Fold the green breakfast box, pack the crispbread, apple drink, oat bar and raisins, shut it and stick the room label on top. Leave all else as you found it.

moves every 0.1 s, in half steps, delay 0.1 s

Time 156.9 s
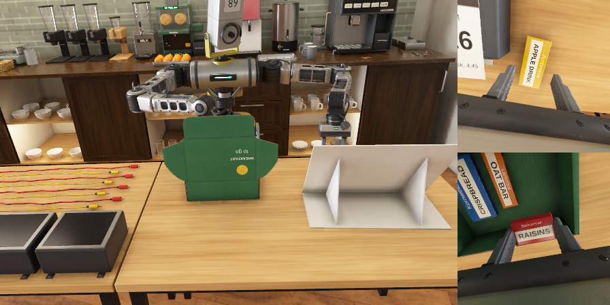C528 R471657532500600500400500501059e407604564 L592663543499599487401500510059e616603619

R500580500 L500562500498500500500
R500568500 L500540500
R500548502 L500522500
R500532500 L500512500500500500460
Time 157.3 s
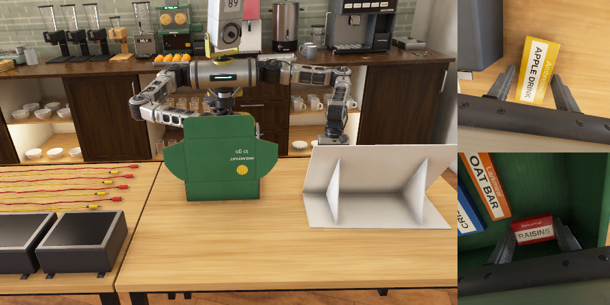C528 R471673532500600500400500501059e407612565 L592675543499599486401500511059e615605618

R500520500 L500504500500500500460
R500512500500500500510 L500502502500500500460
R500504500500500500509 L500500502500500500490
L500496500500500500490
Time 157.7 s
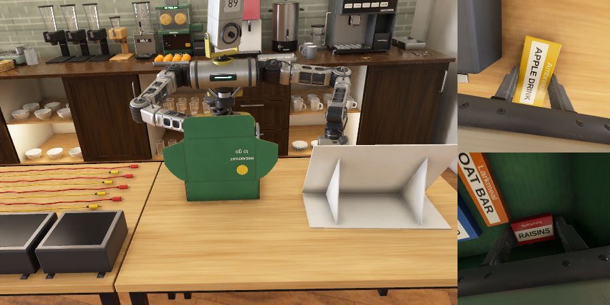C528 R471677532500600500400500501069e408614565 L592676543499599486401500511045e615606618

L500480500500500500490
R500496500 L498456498
R498480500 L482432496
R498458500 L460420491e500482486
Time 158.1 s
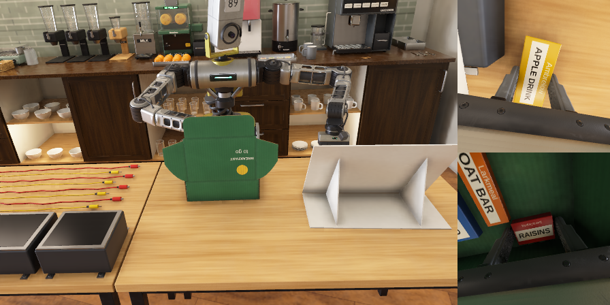C528 R471676532500600500400500501068e408614565 L591670543499599486401500511045e615605618

R500428500 L430428485e491492464
R500404500500502500500 L406444480500498500500e483500442
R494392494500510498500 L394456478
R484390486500524492500 L392456476500496500500
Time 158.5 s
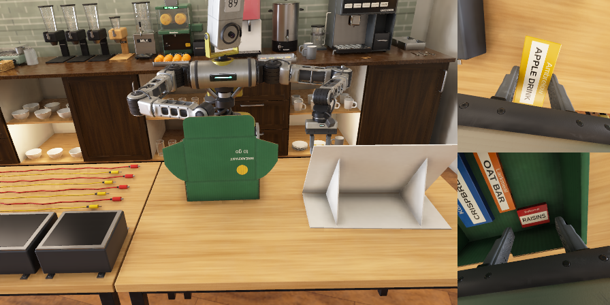C528 R471659532500600500400500503068e406607565 L575656540499599486400500510045e614603611

R471396475500544486500 L390460478
R459404467500562482503 L388464478500498500500
R453414461502570478500 L384474476500498500500
R451420457507574476500 L385482474
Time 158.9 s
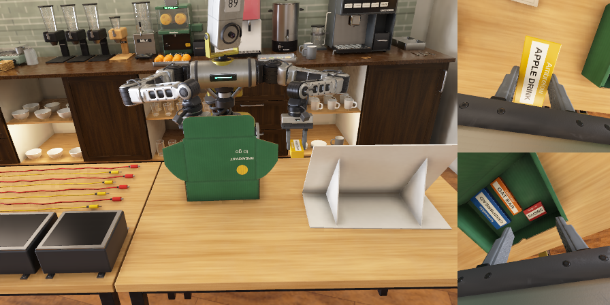C528 R464637526511599498408511538071e401598567 L551648535500599486400501508045e605604593

R449432455511578472500 L383486473500498502500e424492418
R447442455515582470500 L380488475498496502500e420492426
R445450453517582470500 L380488475e409492430
R445458453519580470500e474492517 L384490476500498500500e407492438
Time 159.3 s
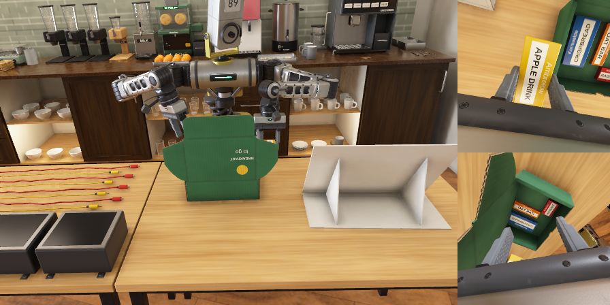C528 R453623517529595494450520584071e393595571 L525645529500599486400500505045e589603576

R445476453523578468500 L386492476500498500500e403492448
R445492453525576469500 L384498476e397496456
R451504459525566471500 L382510475498498502500e393500464
R461504467521552476500 L384518476498496502500e393502474
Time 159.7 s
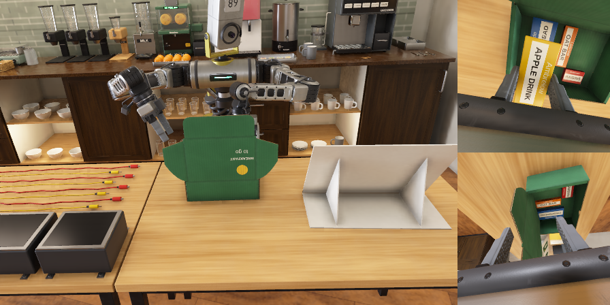C528 R441619506546588489508509599071e388594574 L500644524500599487400501504045e567602564

R478502482512530486500 L386520476e386500482
L388522476500498500500
L400520478
L418518482498498502500
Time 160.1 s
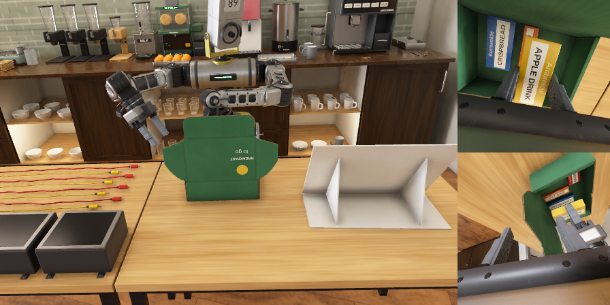C528 R437619503551585486527499596071e387596575 L473649518501599487400501501045e536602560

L454510489
hold
hold
hold
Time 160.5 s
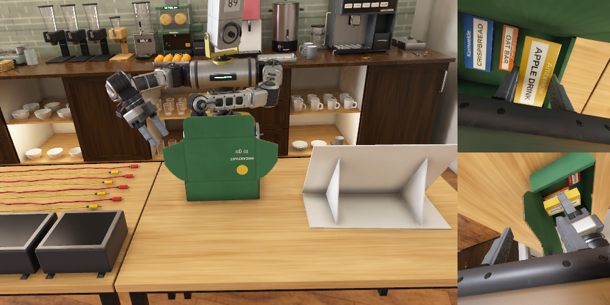C528 R437619503551585486527500596071e386596575 L468650517500599486400500501045e530602561

hold
hold
L500516498
L500538494
L500564492
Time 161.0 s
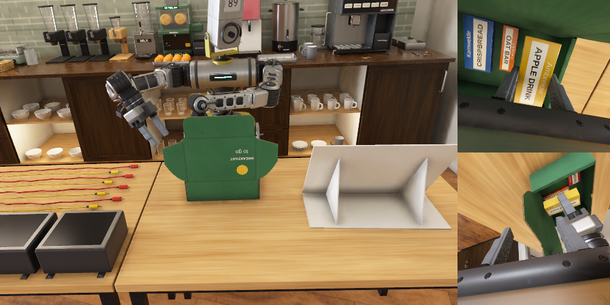C528 R437619503551585486526500596071e386596575 L468652517500599486400500501045e530603561

L500578490
L500578492
L500566492
L500548496e492518504
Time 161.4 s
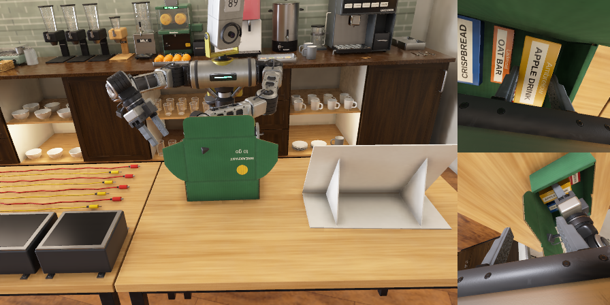C528 R437619503551585486526500596071e386596575 L468667515500599486400500501045e528611562

L500532500e498510502
L500518500e496506500
L502512500500500500510
L500506500500500500509
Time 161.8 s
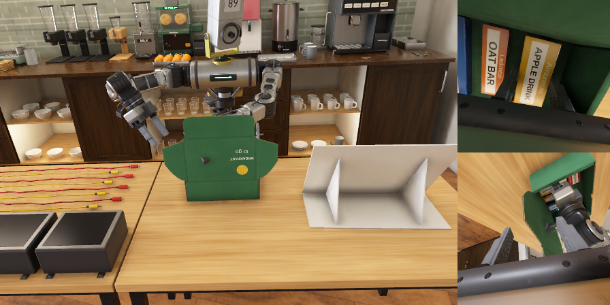C528 R437619503551585486527500596071e387596575 L468675514500599486400500501045e527614563

hold
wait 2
L500498500
hold
hold
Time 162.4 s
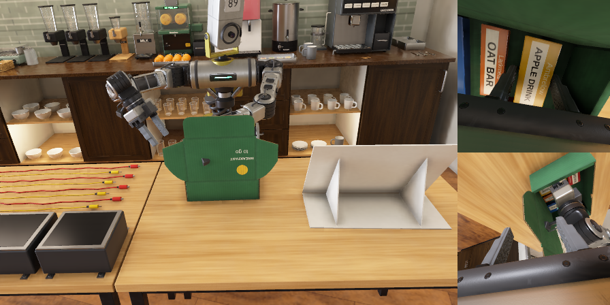C528 R437619503551585486526500596071e387596575 L468676514500599486400500501054e527615563

hold
L500478500
L500454500
L500420500
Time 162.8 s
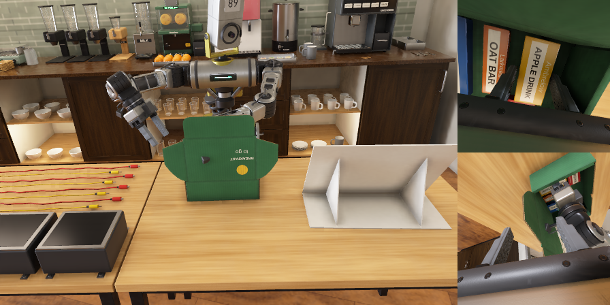C528 R437619503551585486526500596071e387596575 L468673514500599486400500501054e527614562

L504394498500502500500
L514384496500510502500
L530388495500518504500e540440489
L546392491498526506500
